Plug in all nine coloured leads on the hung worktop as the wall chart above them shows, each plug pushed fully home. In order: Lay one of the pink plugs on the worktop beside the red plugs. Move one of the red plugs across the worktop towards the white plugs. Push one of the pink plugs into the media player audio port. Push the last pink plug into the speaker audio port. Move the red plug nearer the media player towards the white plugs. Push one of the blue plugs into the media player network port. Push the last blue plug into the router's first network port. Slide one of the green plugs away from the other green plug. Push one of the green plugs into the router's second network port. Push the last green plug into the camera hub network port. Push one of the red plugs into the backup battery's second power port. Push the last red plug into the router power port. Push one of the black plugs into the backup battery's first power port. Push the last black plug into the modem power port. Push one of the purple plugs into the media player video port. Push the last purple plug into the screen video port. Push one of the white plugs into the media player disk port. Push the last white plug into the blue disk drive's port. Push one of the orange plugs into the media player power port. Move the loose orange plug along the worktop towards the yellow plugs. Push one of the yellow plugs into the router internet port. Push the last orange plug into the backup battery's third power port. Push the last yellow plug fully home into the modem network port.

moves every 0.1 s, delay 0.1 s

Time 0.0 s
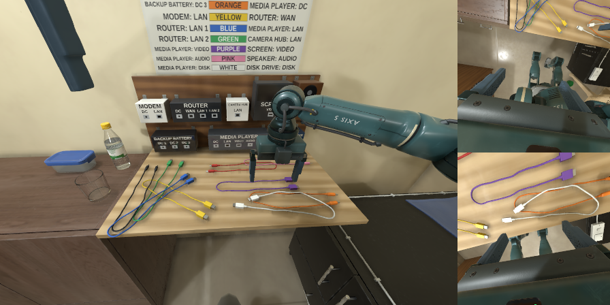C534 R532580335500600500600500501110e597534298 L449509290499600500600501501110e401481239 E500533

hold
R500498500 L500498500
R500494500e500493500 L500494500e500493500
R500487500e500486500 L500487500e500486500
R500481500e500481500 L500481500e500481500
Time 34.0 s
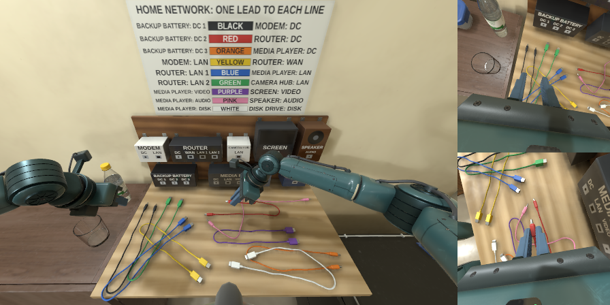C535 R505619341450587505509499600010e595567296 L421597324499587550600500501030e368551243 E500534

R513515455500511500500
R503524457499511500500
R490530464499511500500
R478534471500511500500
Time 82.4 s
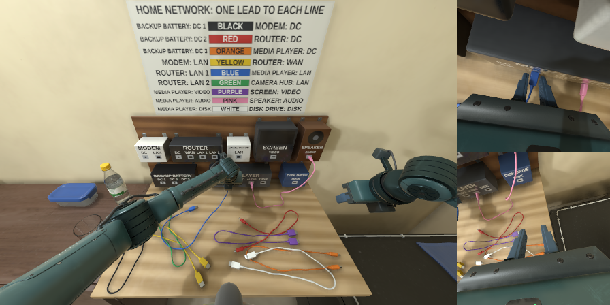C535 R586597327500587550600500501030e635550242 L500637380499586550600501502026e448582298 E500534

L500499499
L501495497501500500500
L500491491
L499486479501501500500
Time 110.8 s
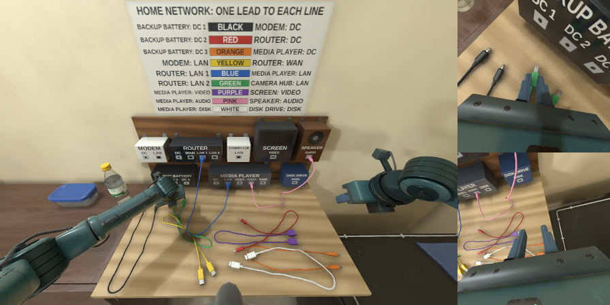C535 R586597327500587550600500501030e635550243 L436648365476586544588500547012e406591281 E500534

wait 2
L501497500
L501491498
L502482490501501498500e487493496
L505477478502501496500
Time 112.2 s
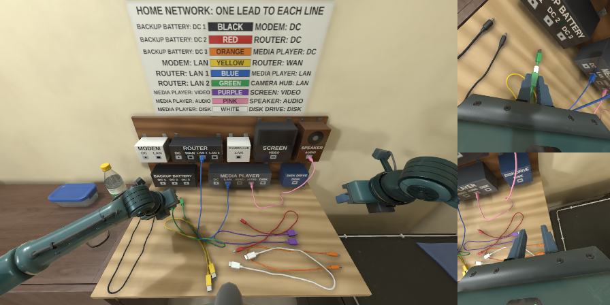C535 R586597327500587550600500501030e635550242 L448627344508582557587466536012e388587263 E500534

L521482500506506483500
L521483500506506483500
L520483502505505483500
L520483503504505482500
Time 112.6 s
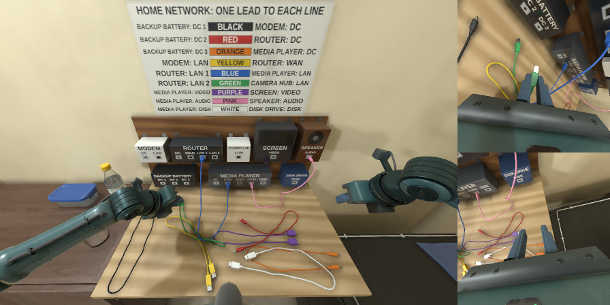C535 R586597327500587550600500501030e635550242 L457620344532572562578443525012e384585259 E500534

L520483504504506483500
L520484504505506483500
L519484505504505482500
L520484506503505482500
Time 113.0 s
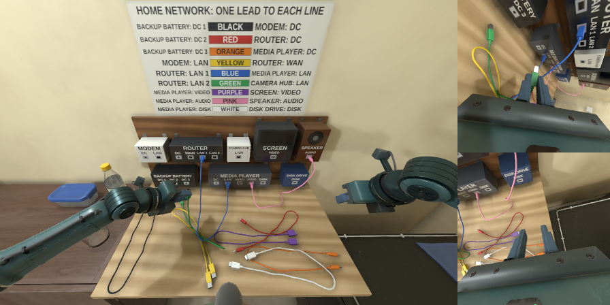C535 R586597327500587550600500501030e635550242 L465613345551559563566426517012e384585257 E500534

L520484508503506482500
L520484508503506482500e502497510
L519485510503506482500
L518485512503506483500
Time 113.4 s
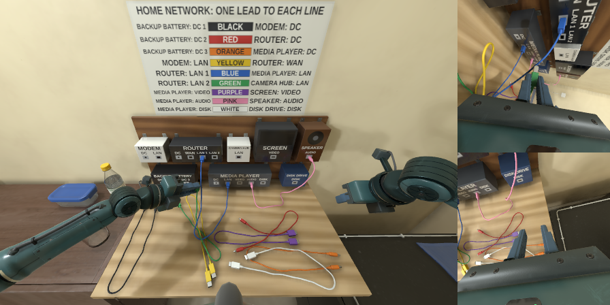C535 R586597327500587550600500501030e635550242 L474606348571537560542409507012e385585260 E500534

L518487515502505483500
L518488519502505482500
L517493526502505482500
L515496532502505483500
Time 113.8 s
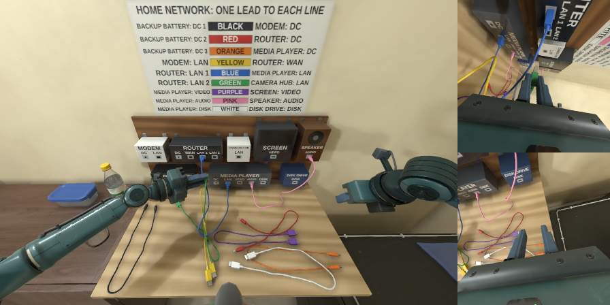C535 R586597327500587550600500501030e635550242 L482600355582516555519402502012e392592264 E500534

L510498533501504488500
L506498530500503494500e529502523
L502497524500502498500e516495520
L500498516e509495514
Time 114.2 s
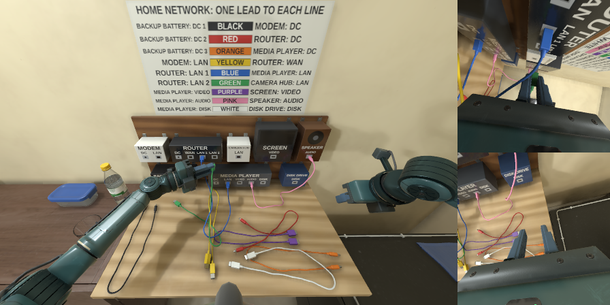C535 R586597327500587550600500501030e635550242 L486599368587500550500400500012e410601271 E500534

L500499508e504497507
hold
hold
hold
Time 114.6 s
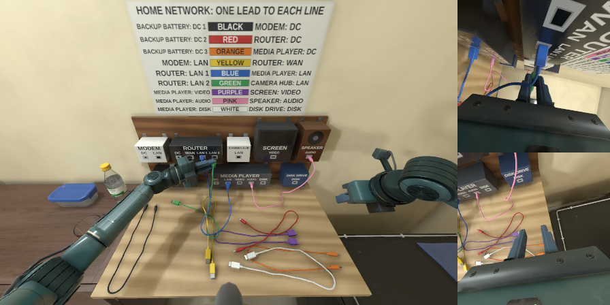C535 R586597327500587550600500501030e635550242 L486599373587500549500400500012e413600275 E500534

hold
hold
hold
L500500501
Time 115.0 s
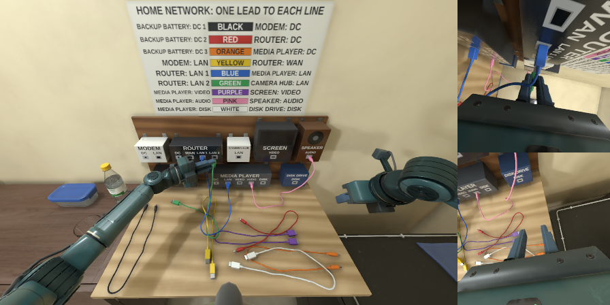C535 R586597327500587550600500501030e635550242 L486599373587500549500400500012e413600275 E500534

L499501504
L499501505
L500501506
L500501506
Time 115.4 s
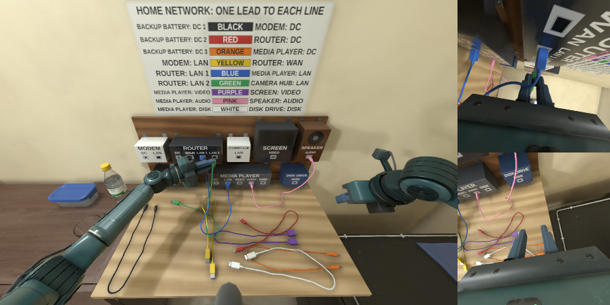C535 R586597327500587550600500501030e635550242 L486600374587500549500400500012e413600276 E500534

L499501506
L499500506
L499499507
L500498507
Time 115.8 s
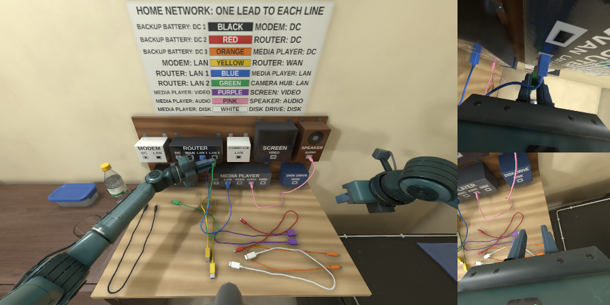C535 R586597327500587550600500501030e635550242 L486600376587500549500400500012e415599277 E500534

L500498507
L500498507
L500498508
L499498509
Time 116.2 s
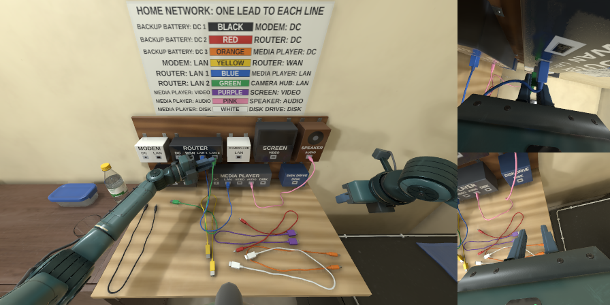C535 R586597327500587550600500501030e635550243 L486600378587500549500400500012e417599279 E500534

L499500511
L499500512
L499500513
L499500514
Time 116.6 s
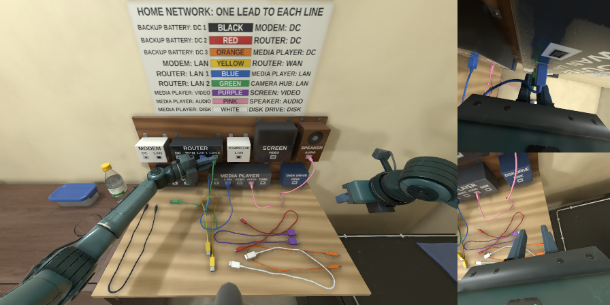C535 R586597327500587550600500501030e635550243 L486600379587500549500400500012e418599281 E500534

L500501502
hold
hold
hold
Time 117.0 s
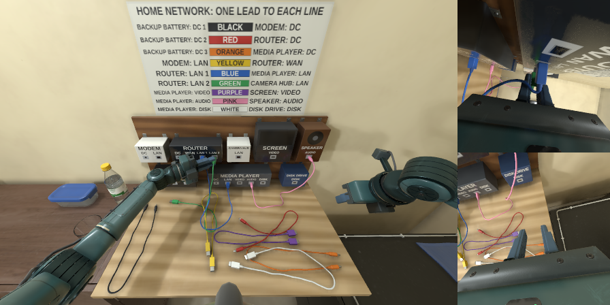C535 R586597327500587550600500501030e635550243 L486600378587499549500400499012e417599279 E500534

hold
hold
hold
hold
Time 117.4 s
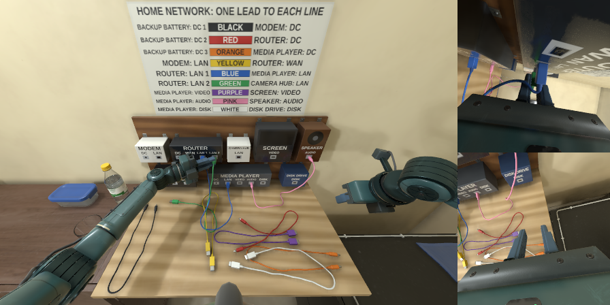C535 R586597327500587550600500501030e635550243 L486600378587500549500400499012e417599280 E500534

L500500506
L500500508499498500500
L500500511500496500500
L500500512500496501500
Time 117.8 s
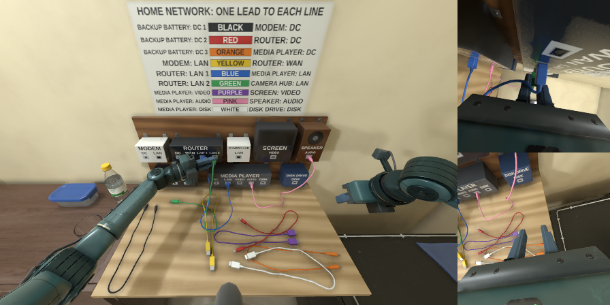C535 R586597327500587550600500501030e635550243 L486600379587500550500400500012e418599280 E500534

L500500512499497501500
L500500513499497500500
L500500514500497500500
L500500514500497500500
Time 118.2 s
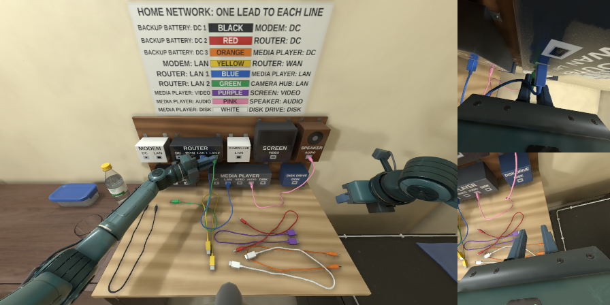C535 R586597327500587550600500501030e635550243 L486600380585500553500400500012e418600280 E500534

hold
hold
hold
hold
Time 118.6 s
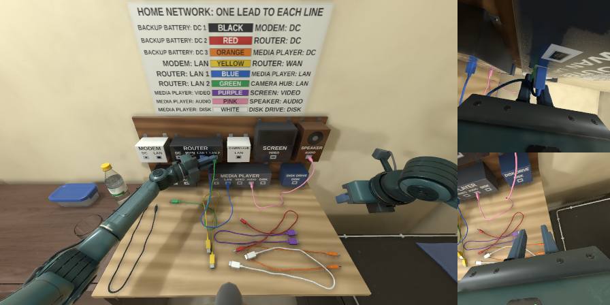C535 R586597327500587550600500501030e635550243 L486600381584499554500400499012e419600280 E500534

hold
L500502502500500500500
hold
hold
